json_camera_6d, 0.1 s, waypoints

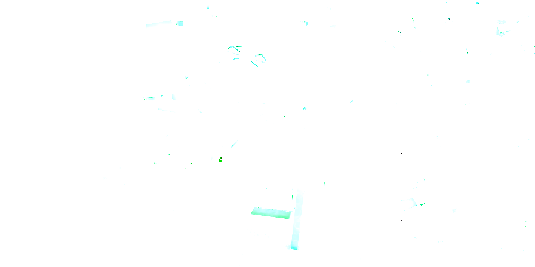R 316 -183 1102, -1 93 36, 79 -22 58, 128. L -13 0 744, 0 93 36, 91 15 -39, 13. Base. Camera 403, 1 -93 -36
{"right": {"position": [0.316, -0.183, 1.102], "rotation": [-0.618, -0.285, 0.732, 0.786, -0.218, 0.579], "gripper": 0.128}, "left": {"position": [-0.013, 0.000, 0.744], "rotation": [0.421, -0.329, 0.845, 0.907, 0.153, -0.393], "gripper": 0.013}, "base": [0.000, 0.000, 0.000]}

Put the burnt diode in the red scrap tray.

{"right": {"position": [0.317, -0.183, 1.102], "rotation": [-0.619, -0.285, 0.732, 0.786, -0.218, 0.579], "gripper": 0.128}, "left": {"position": [-0.070, 0.067, 0.700], "rotation": [0.414, -0.326, 0.850, 0.910, 0.154, -0.384], "gripper": 0.009}, "base": [0.000, 0.000, -0.001]}
